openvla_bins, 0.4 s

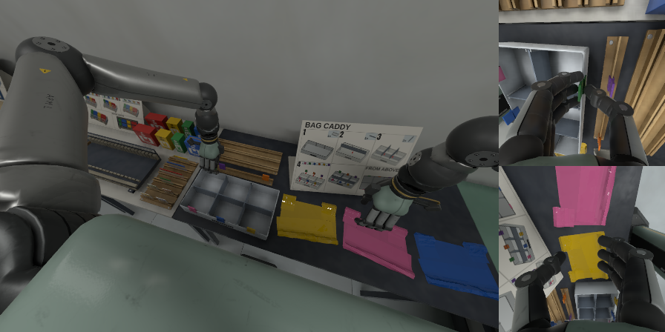R 355 138 504, 0 58 81, -30 78 -55, 50, tips 0 -35 145, 23 33 146, 0 33 146, -23 33 146. L -152 8 708, -6 71 70, 36 -64 68, 8, tips 0 12 144, 23 -7 145, 0 -13 147, -23 -8 145. Base. Head 17 54. Camera 1423, 0 -58 -82

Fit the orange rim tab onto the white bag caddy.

128 128 128 128 128 128 101 128 128 128 128 128 128 128 128 128 128 128 128 128 128 128 128 128 128 48 128 131 128 128 123 128 128 125 128 128 124 128 128 128 128 128 128
